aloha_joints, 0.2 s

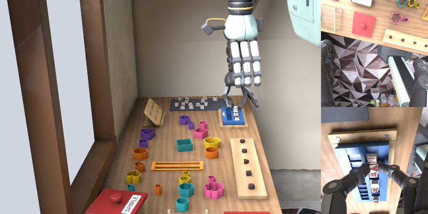R joints 38 91 -90 120 -38 -15 -64, 248 -406 48, 2 15 -99, -99 14 0, 10, tips 0 -15 144, 23 89 140, 0 13 147, -23 87 140. L joints -14 135 16 125 -60 32 -124, 417 356 409, 0 0 -100, 0 -100 0, 126, tips 0 76 145, 23 -74 147, 0 -74 147, -23 -74 147. Torso joints 801. Base. Camera 688 1465 726, -6 -94 -33, -100 8 -5
[-0.246, 2.349, 0.277, 2.179, -1.042, 0.563, -2.167, 1.00, 0.000, 0.076, 0.145, 0.023, -0.074, 0.147, 0.000, -0.074, 0.147, -0.023, -0.074, 0.147, 0.663, 1.580, -1.569, 2.101, -0.662, -0.267, -1.110, 0.08, 0.000, -0.015, 0.144, 0.023, 0.089, 0.140, 0.000, 0.013, 0.147, -0.023, 0.087, 0.140, 0.801, 0.000, 0.000, 0.000]

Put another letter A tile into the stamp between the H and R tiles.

[-0.247, 2.349, 0.277, 2.178, -1.042, 0.563, -2.167, 1.00, 0.000, 0.076, 0.145, 0.023, -0.074, 0.147, 0.000, -0.074, 0.147, -0.023, -0.074, 0.147, 0.697, 1.485, -1.531, 2.107, -0.864, -0.397, -0.958, 0.00, 0.000, -0.013, 0.144, 0.023, 0.091, 0.138, 0.000, 0.010, 0.146, -0.023, 0.086, 0.140, 0.801, 0.000, 0.000, 0.000]
